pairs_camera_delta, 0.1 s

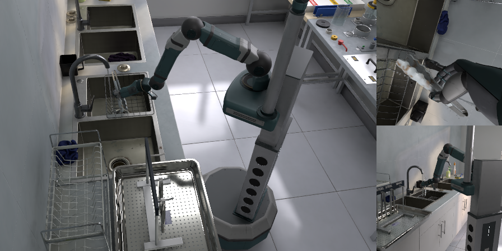R -362 -180 1895, -61 -14 78, -75 43 -51, 26, tips 15 25 125, 24 68 125, 6 65 126. Base. Camera 1376, 7 -70 -71

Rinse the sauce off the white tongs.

position x=-5 y=+4 z=-5 rotation rx=+14.2 ry=-6.7 rz=-0.5 grip=-15 thumb thumb_x=+0 thumb_y=+3 thumb_z=+0 index index_x=+0 index_y=+0 index_z=+0 middle middle_x=+0 middle_y=-3 middle_z=-1 | base forward=+0 left=+0 turn_left=+0.0
